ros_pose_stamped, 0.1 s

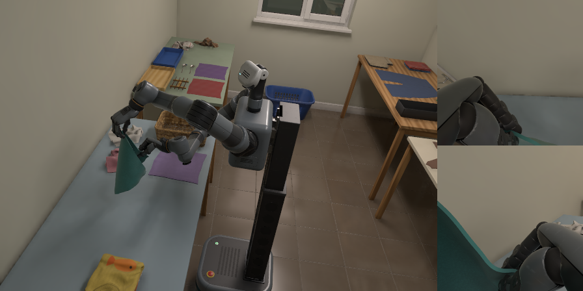R 558 112 1063, 68 42 -60, 59 -80 10, 0, tips 17 37 125, 24 52 125, 6 50 125, -13 47 121. L 599 205 1238, 8 -5 -100, -71 -71 -2, 0, tips 12 -37 123, 23 -47 124, 6 -52 126, -13 -48 121. Base. Camera 62 1423 2098, 7 -82 -57, -98 -15 9
right_pose: {position: {x: 0.5577, y: 0.1119, z: 1.0627}, orientation: {x: -0.842, y: -0.299, z: -0.439, w: 0.096}}
right_gripper: {position: 0.0000}
right_thumb: {thumb_x: 0.0166, thumb_y: 0.0369, thumb_z: 0.1245}
right_index: {index_x: 0.0239, index_y: 0.0516, index_z: 0.1252}
right_middle: {middle_x: 0.0056, middle_y: 0.0496, middle_z: 0.1254}
right_ring: {ring_x: -0.0126, ring_y: 0.0474, ring_z: 0.1213}
left_pose: {position: {x: 0.5986, y: 0.2055, z: 1.2380}, orientation: {x: 0.922, y: -0.383, z: 0.049, w: 0.007}}
left_gripper: {position: 0.0000}
left_thumb: {thumb_x: 0.0119, thumb_y: -0.0369, thumb_z: 0.1232}
left_index: {index_x: 0.0235, index_y: -0.0470, index_z: 0.1238}
left_middle: {middle_x: 0.0056, middle_y: -0.0525, middle_z: 0.1262}
left_ring: {ring_x: -0.0126, ring_y: -0.0479, ring_z: 0.1210}
base: {forward: 0.0000, left: 0.0000, turn_left: 0.000}

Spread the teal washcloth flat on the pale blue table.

right_pose: {position: {x: 0.5544, y: 0.1025, z: 1.0665}, orientation: {x: -0.844, y: -0.347, z: -0.400, w: 0.086}}
right_thumb: {thumb_x: 0.0216, thumb_y: 0.0715, thumb_z: 0.1081}
right_index: {index_x: 0.0218, index_y: 0.0322, index_z: 0.1161}
right_middle: {middle_x: 0.0056, middle_y: 0.0387, middle_z: 0.1191}
right_ring: {ring_x: -0.0122, ring_y: 0.0481, ring_z: 0.1205}
left_pose: {position: {x: 0.5927, y: 0.2146, z: 1.2319}, orientation: {x: 0.906, y: -0.418, z: 0.065, w: 0.032}}
left_thumb: {thumb_x: 0.0208, thumb_y: -0.0675, thumb_z: 0.1094}
left_index: {index_x: 0.0218, index_y: -0.0304, index_z: 0.1154}
left_middle: {middle_x: 0.0056, middle_y: -0.0397, middle_z: 0.1200}
left_ring: {ring_x: -0.0132, ring_y: -0.0486, ring_z: 0.1210}
